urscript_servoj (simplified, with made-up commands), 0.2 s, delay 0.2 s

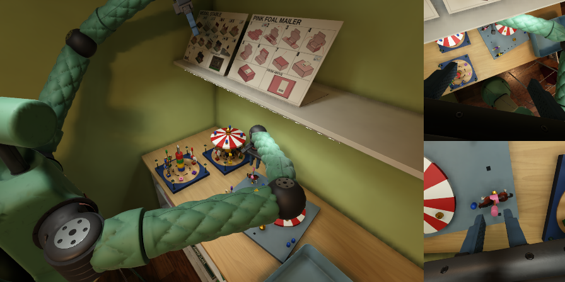R joints 93 39 -103 83 -87 79 -133, 907 -248 157, -1 0 -100, 6 100 0, 30. L joints 131 22 -87 74 127 -95 18, 740 -31 833, 12 -33 -94, -71 -69 15, 110. Torso joints 728. Base. Camera 88 -685 968, 60 55 -58, 66 -75 -4
right: servoj([1.6172, 0.6812, -1.8008, 1.4454, -1.5105, 1.3751, -2.3246])
right: rq_move(186)
left: servoj([2.2860, 0.3857, -1.5186, 1.2967, 2.2122, -1.6629, 0.3112])
left: rq_move(0)
set_torso([0.728])
set_base([0.000, 0.000, 0.0000])

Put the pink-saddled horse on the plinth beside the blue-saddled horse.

right: servoj([1.5889, 0.6790, -1.8071, 1.4449, -1.5350, 1.3433, -2.3179])
set_base([0.000, 0.000, 0.0001])
